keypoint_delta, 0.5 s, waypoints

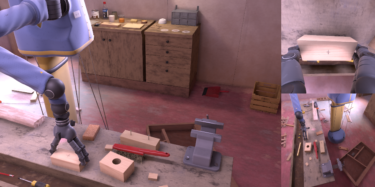R -365 861 943, 2 99 -13, 93 -6 -35, 152, tips 0 -91 176, 15 91 177, -15 90 177. Camera 1775, -1 49 87, 100 3 0

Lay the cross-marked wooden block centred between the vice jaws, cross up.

R499500500511499496490500504t500535509i500469506m500470507
